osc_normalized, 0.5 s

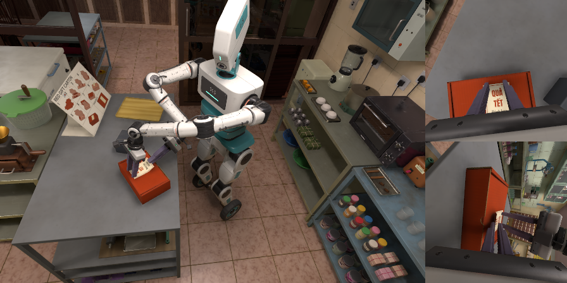R 520 -3 100, 91 1 -40, 40 1 91, 8. L 627 -3 90, 24 0 -97, 2 -100 0, 40. Base. Camera 828 752 1073, -49 -50 -71, -78 62 9

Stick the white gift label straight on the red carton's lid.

[-0.113, -0.359, 0.182, 0.000, 0.003, 0.004, 0.86, -0.118, 0.001, 0.094, 0.000, 0.000, 0.000, 0.38, 0.000, 0.000, 0.000]
